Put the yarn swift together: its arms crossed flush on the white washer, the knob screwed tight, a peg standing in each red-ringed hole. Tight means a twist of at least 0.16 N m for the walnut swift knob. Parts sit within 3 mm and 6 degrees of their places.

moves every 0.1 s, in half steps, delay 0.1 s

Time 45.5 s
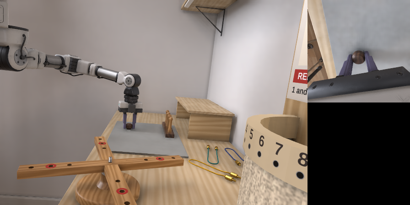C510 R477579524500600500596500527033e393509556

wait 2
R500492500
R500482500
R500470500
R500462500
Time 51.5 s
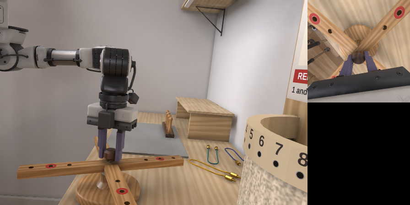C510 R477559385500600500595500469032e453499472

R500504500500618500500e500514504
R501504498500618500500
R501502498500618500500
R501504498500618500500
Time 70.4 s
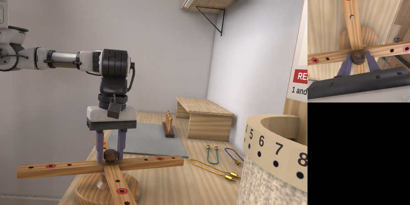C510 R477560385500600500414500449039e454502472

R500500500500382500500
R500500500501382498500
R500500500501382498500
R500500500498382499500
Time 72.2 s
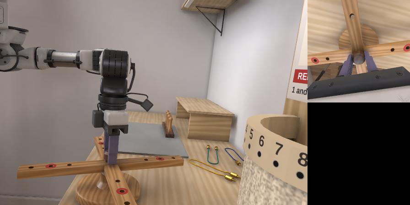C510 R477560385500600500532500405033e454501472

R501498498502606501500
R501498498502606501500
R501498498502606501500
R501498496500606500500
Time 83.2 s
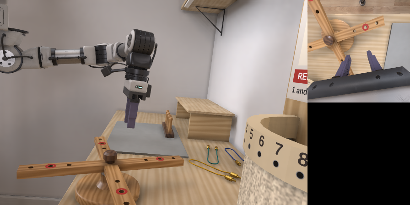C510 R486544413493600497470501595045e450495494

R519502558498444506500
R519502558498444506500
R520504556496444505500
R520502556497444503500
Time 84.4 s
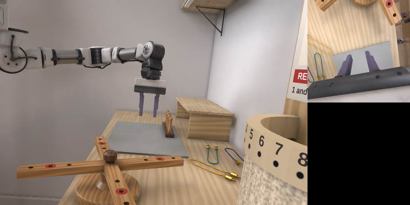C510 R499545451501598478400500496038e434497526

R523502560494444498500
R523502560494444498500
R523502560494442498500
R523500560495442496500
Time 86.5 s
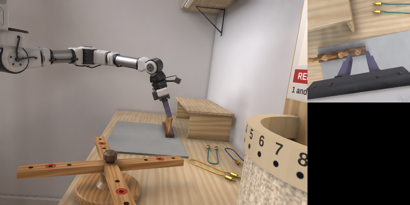C510 R523555509539592502506500400038e417497543

R507534505
R513544505
R516544502
R515538501
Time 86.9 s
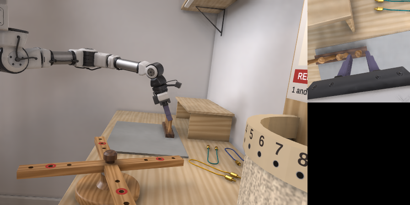C510 R525561510539592502506500400038e418500542

R510526502
R504514500
hold
hold
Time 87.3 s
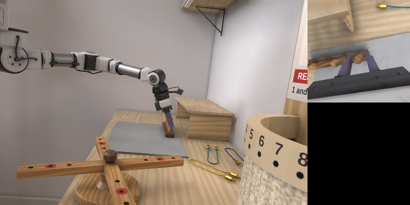C510 R527567510539592502506500400038e420504541

R500500500500500500462
hold
hold
hold
hold
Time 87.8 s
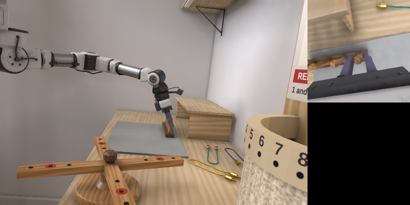C510 R527567510539592502506500400023e420504541

hold
R500498500
R500490500
R500480500
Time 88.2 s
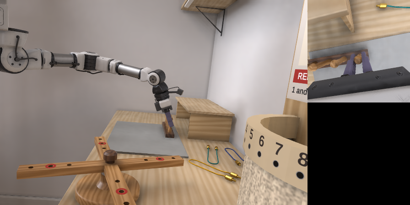C510 R527567510539592502506500400017e420504541

R500470500
R500464500
R500466500
R500470500
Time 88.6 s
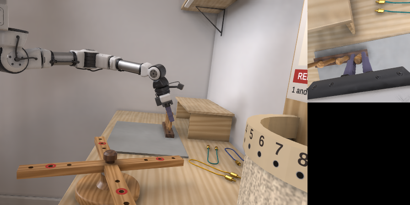C510 R527560510539592502506500400017e420501541

R500482500
hold
hold
R496492482
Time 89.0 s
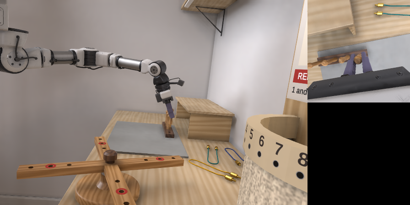C510 R527557510539592502506500400017e420499541

R491482460
R484480434501504498500
R478482415500508500500
R473486399500514500500
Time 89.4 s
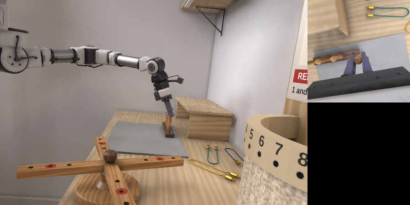C510 R524554499539592501503500400017e420496540

R473486388500518500500
R471486383499520502500
R470488385499520502500
R470490385500520500500
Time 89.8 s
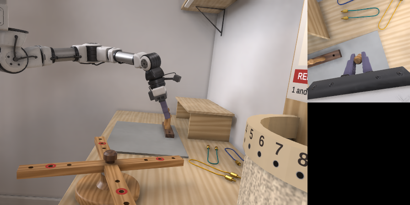C510 R518551475539592496490500400017e425493535

R471488383500522500500
R471488383500522500500
R470488385500520500500
R470490385500520500500
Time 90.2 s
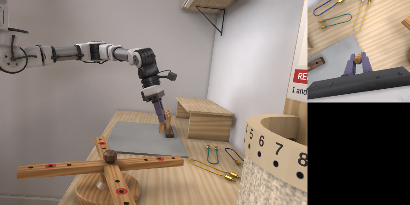C510 R512548449538592491475501403017e432491527

R470490385499520502500
R470488385497520501500
R471488383498520499500
R471488383500520500500
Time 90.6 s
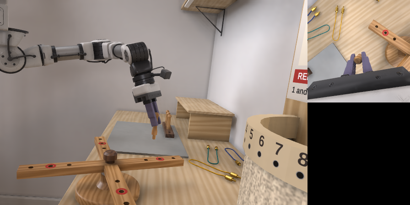C510 R505546423535592485460500408017e441489514

R470488385500520500500
R470488385500520500500
R470490385500520500500
R470492385498520499500
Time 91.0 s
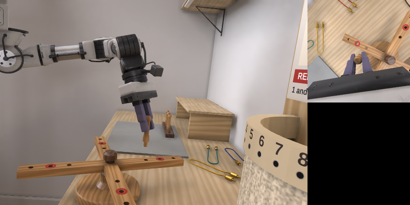C510 R499543398532592480447500415017e448488497

R468494384498520499500
R470498385500520500500
R471504387501518498500
R475510401499510497500
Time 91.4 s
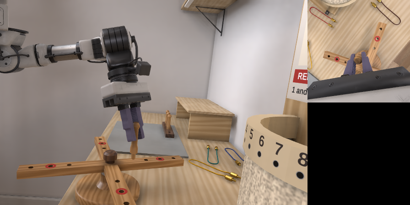C510 R492543372529593475434500424017e452489477

R477516417498504499500
R483522441
R490522462
R495514483
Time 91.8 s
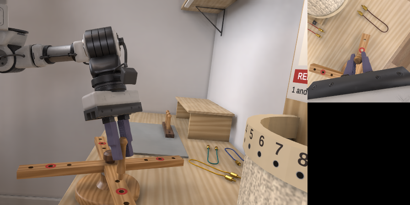C510 R488547356528592474432500427017e452492461

R500504496
hold
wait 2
R501500496
R505500493
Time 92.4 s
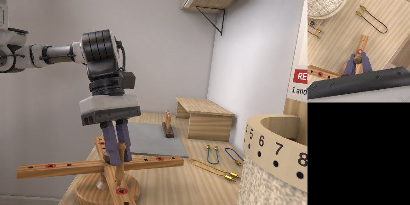C510 R487548354529592474432500427017e452493459

R507502492
R508502490
R506502489
R505504493
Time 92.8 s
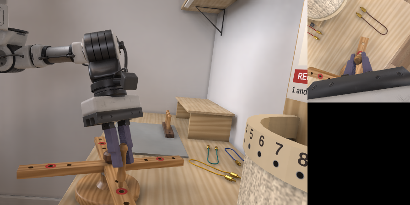C510 R489548353528592474432500427017e451493456

R503508497
R500512500
R500512500
R500510500
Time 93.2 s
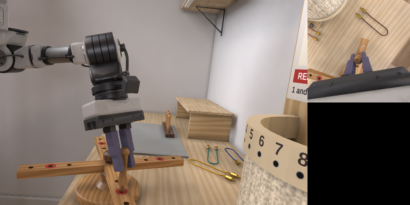C510 R489549352528592474432500427017e451494455

R500510500
R500512500
R500512500
R498510499
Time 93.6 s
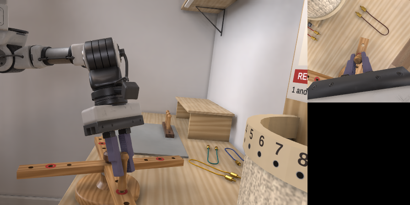C510 R489552352528592474432500427017e452495455

R498506499
R500502500
hold
hold
R500500500500502500521
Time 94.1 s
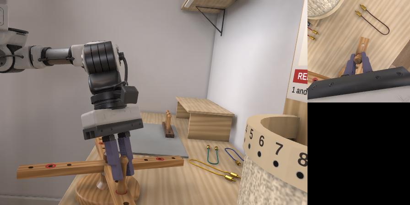C510 R489553352529592474432500427017e452496455

hold
hold
hold
hold
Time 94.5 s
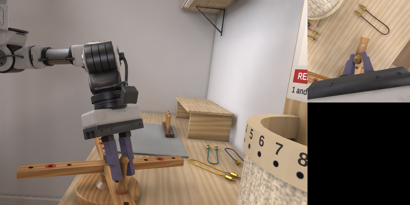C510 R489553352528592473431500427028e452496455

hold
R501490503
R501466503
R503444514500498500500
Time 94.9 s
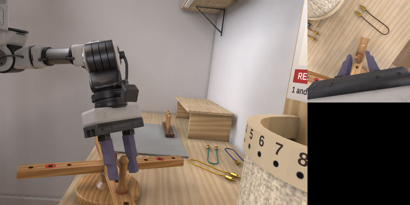C510 R489552352528592473431500427038e452496456

R509428540500494500500
R515432569500490500500
R520448597502482501500
R524470615502474501500
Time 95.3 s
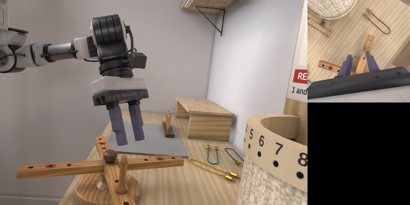C510 R492537363530592475436500423038e451488463

R525490624502472501500
R526502627499472502500
R526508627499470502500
R524510626501470503500
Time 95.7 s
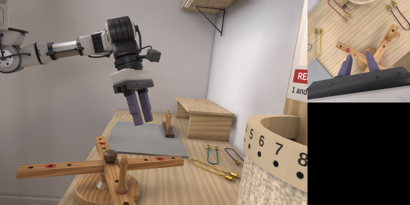C510 R497535390534592482454500411038e450484484

R524510626502472501500
R524510626502472501500e472502583
R524512626501470503500e469506578
R525512624499470502500
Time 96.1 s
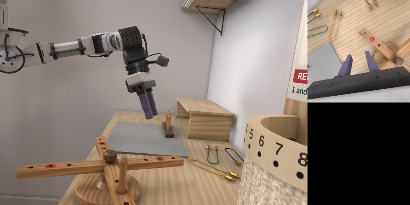C510 R502538418537593490474500403038e444483504

R525512624500472500500
R524510626502472501500
R524510626502470501500
R522510625502470501500
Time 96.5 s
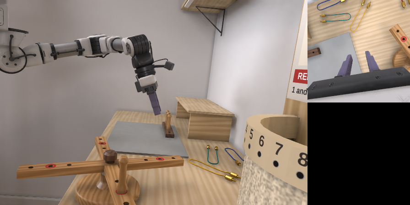C510 R508540446537593499496500400038e435484520

R522512625499472502500
R524512626499472502500
R524512626500470500500
R523512623502470501500
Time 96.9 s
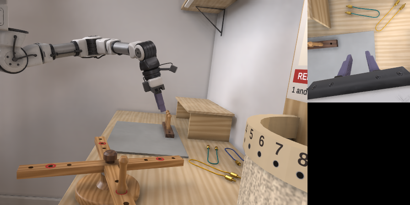C510 R513543474536593506518500402038e427485531

R523512623502472501500
R525514624500472500500
R525518624500474500500
R524522615500480500500
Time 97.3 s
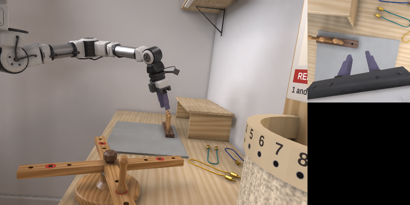C510 R518546501533593514539500408038e420487538

R524530598502488501500
R522534574502494501500
R519534546
R513528522
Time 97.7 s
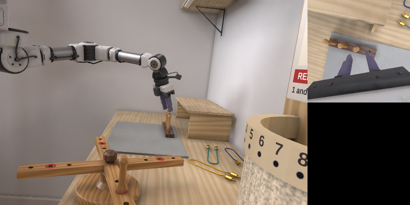C510 R523552521531594517547500412038e419492540

R506512507
hold
hold
R500500500
R500502500
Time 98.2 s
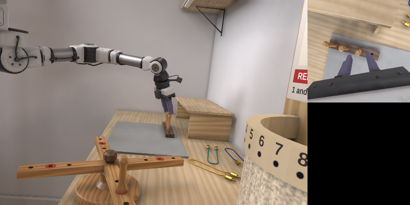C510 R524555522531593517546500411038e419494540

R499516502
R500532504
R506544507498500499500
R512548509
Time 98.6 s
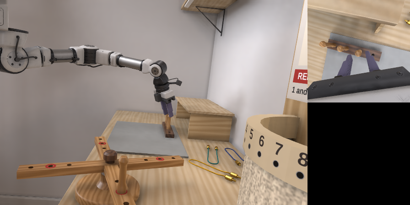C510 R524559523532593517547500411038e419496540

R512540507
R509528505
R506516502
R502506501
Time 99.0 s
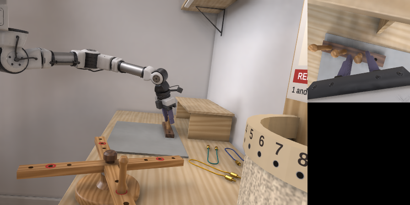C510 R526567524532593516547500411038e421501540

hold
R500498500500500500462
hold
R500500500
hold
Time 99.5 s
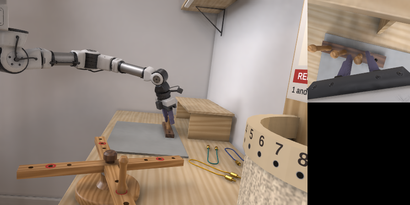C510 R527567524532593516547500411033e422501539

hold
hold
R500500500
R500492500
R500482500
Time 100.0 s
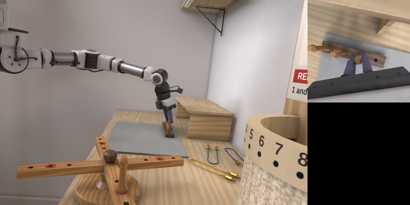C510 R527567524532593516547500411017e421501539

R500472500
R500464500
R500464500
R500468500
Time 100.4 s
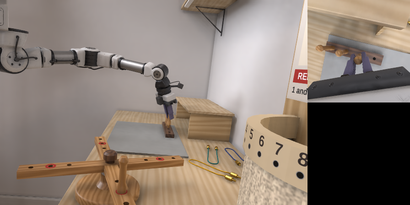C510 R527561524532593516546499411017e421498539

R500482500
hold
hold
R491490484
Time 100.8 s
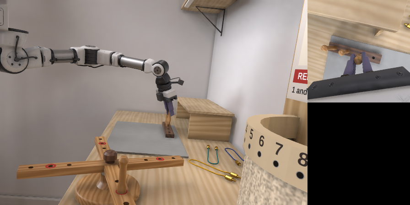C510 R527557524532593516546499411017e421496539

R478480462500502500500
R463478438500508500500
R454482417500514500500
R447486402500522500500
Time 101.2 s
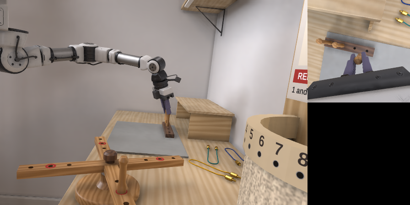C510 R521554514533593515543500410017e419493540

R441486393500530500500
R441488389499534502500
R440488386499534502500
R440490386499534502500
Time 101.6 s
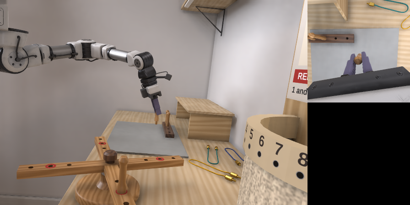C510 R508551491536593508522500402017e416489542

R440488386497534501500
R440488386497534501500
R439490388500534500500
R439488388500534500500
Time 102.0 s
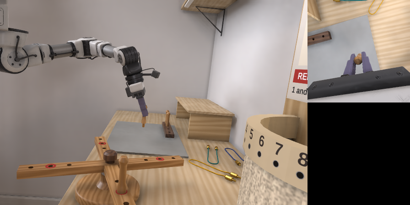C510 R495549466536593499496500400017e418486539

R438488390499534502500
R438490390499534502500
R439490388500534500500
R439488388500534500500
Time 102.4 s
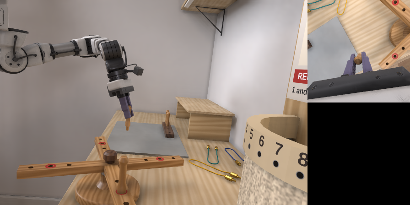C510 R481546441535593490471501404017e425484532

R438488390500534500500
R438488390499534502500
R438490390497534501500e546504432
R438492390498534499500e545504423
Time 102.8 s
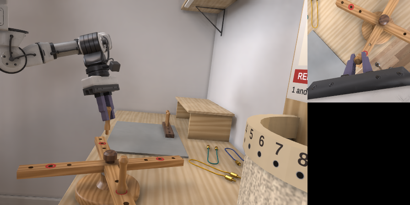C510 R468544417531593482447501415017e435482519

R436492389500532500500
R438496390500530500500
R439502392500528500500
R445510405500520500500
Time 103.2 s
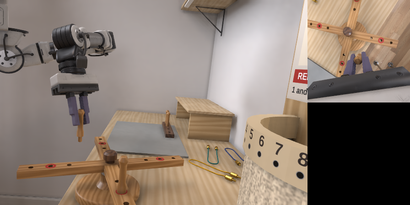C510 R454543393526593475429501430017e445482500

R452518421498510499500
R466522443497504501500
R480522463
R492514482500500500500
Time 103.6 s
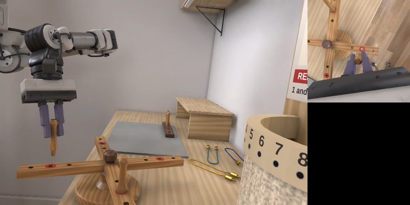C510 R445546377523593473424500435017e450483482

R498504495
hold
hold
R500500500
R501502496
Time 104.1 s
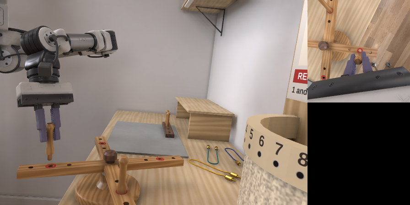C510 R444548375524593473424501435017e450484479

R505502493
R507502492
R508502490
R508502490
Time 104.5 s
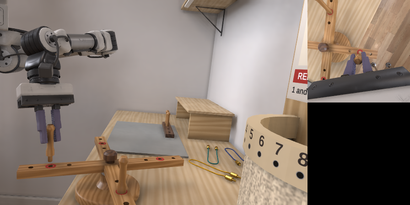C510 R445548374524593473424501435017e450484478

R505502491
R505504493
R503508497
R501510498
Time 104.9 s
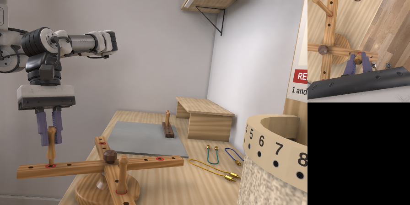C510 R446549372524593473424501435017e451484476

R500510500
R500512500
R500512500
R500512500
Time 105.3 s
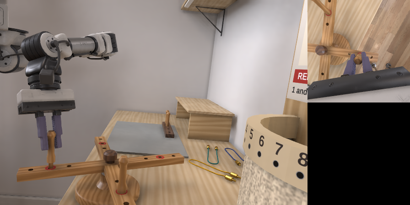C510 R446551372523593473424500435017e451486476

R502512501
R500510500
R500506500
hold
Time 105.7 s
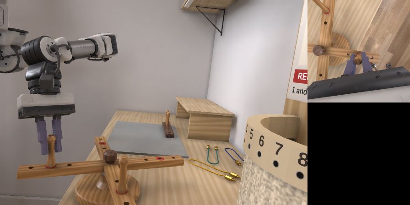C510 R446554372524593473424501435017e451487476

hold
R500500500500500500521
hold
hold
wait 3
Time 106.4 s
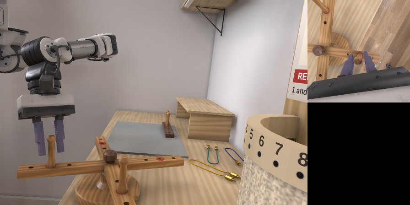C510 R446554372524593473424501435036e451487476

hold
R500484500
R501460503
R506432513500498500500
